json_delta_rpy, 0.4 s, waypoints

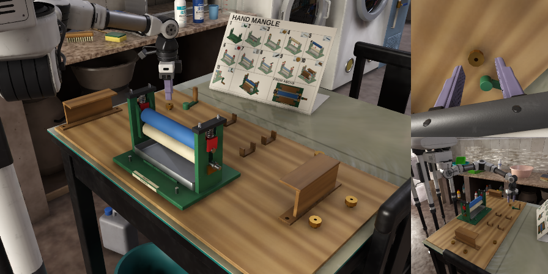R 777 284 68, 0 0 -100, 69 72 0, 44. Base. Camera 5 -724 609, 59 64 -49, 73 -68 0

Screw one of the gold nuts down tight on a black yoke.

{"arm": {"position": {"x": -4.9, "y": -3.2, "z": -39.2}, "rotation": {"roll": 0.3, "pitch": -0.4, "yaw": -5.7}}}
